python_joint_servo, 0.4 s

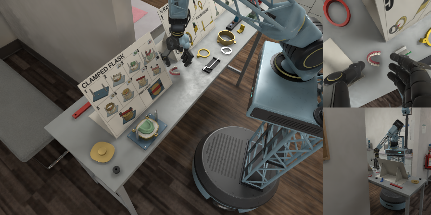R joints -31 53 -51 127 71 40 71, 545 -101 73, -3 -1 -100, -80 -59 3, 65, tips 0 -46 176, 30 43 178, 0 43 179, -30 43 178. Torso joints 656. Base. Camera 303 749 924, 20 -53 -83, -93 -36 0
arm.servo_j([-0.545, 0.926, -0.888, 2.215, 1.240, 0.697, 1.240])
arm.gripper.move(0.065)
arm.move_thumb(0.000, -0.046, 0.176)
arm.move_index(0.030, 0.043, 0.178)
arm.move_middle(0.000, 0.043, 0.179)
arm.move_ring(-0.030, 0.043, 0.178)
torso.move(0.656)
base.move(0.000, 0.000, 0.000)

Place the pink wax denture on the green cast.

arm.servo_j([-0.538, 0.962, -0.845, 2.195, 1.286, 0.670, 1.235])
arm.move_middle(0.000, 0.044, 0.179)
